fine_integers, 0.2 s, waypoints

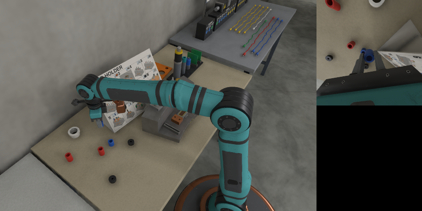R 513 511 137, 0 1 -100, 99 -16 0, 27. Base. Camera -211 488 949, 65 -24 -72, -35 -94 1
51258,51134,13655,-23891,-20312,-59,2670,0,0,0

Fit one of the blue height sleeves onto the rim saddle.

52513,43745,17349,-23849,-20442,57,0,7,2,-2
